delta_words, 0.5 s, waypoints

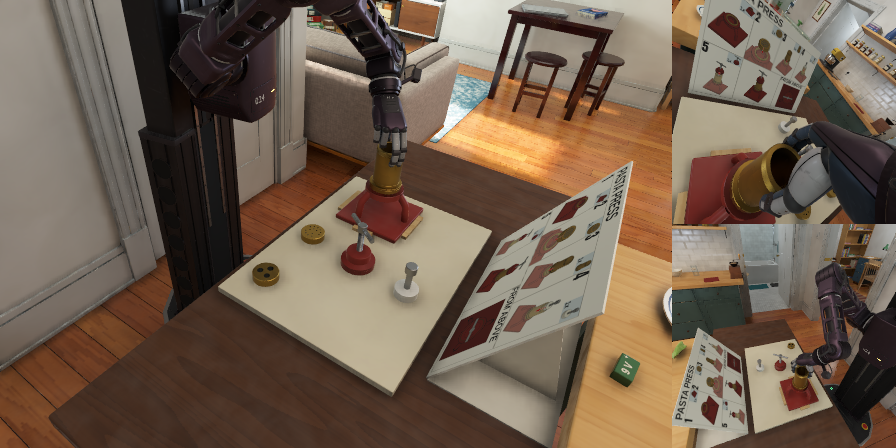R 145 435 805, 1 100 0, 20 0 -98, 54, tips 12 6 105, 20 72 105, 5 73 105, -8 36 47, -18 35 43. Base. Camera 1449, 5 61 79, 100 -7 0

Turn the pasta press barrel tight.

R right 0 ccw 38 tipleft 1 open 6t500496500i500503500m500503500r500499503l500498502 B500500500
